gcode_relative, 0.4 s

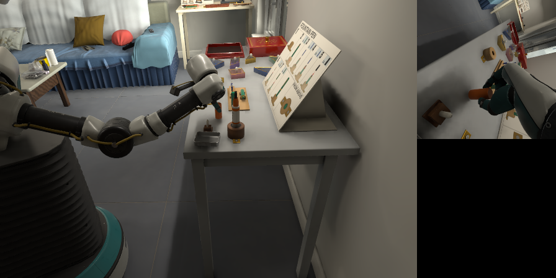R 731 -221 53, 38 -9 -92, 29 96 3, 9, tips 15 30 124, 16 64 125, 6 44 63, -10 43 56, -22 42 51. Base. Camera 330 -1005 506, 34 76 -56, 89 -45 -6

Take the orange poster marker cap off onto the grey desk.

G91 G1 X0.3 Y0.3 Z-5.2 A0.0 B0.0 C0.0 S0.0
